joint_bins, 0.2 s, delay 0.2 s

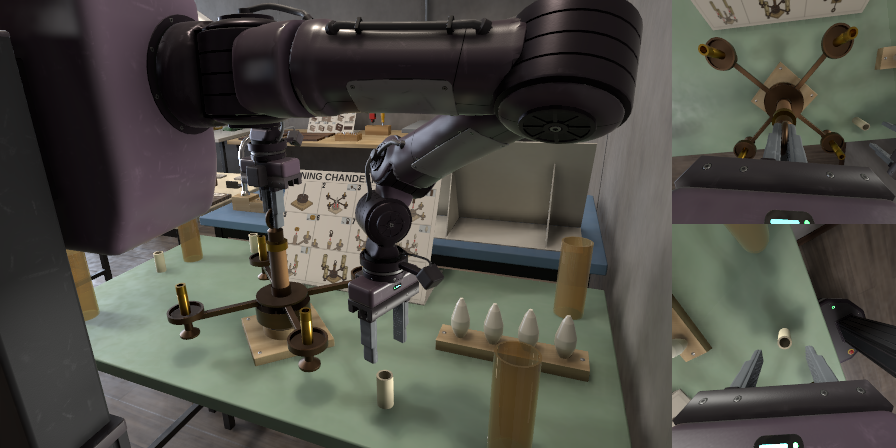R joints 87 99 -124 138 -64 -26 57, 220 -330 896, 0 -1 -100, -92 40 0, 61. L joints 127 -6 -119 108 -47 26 10, 352 -76 1034, 0 0 -100, -25 -97 0, 7. Torso joints 805. Base. Camera -360 -500 1308, 87 36 -33, 37 -93 -5

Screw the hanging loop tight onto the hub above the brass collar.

128 128 128 128 127 128 129 140 137 123 120 129 143 133 48 1 128 128 128 128
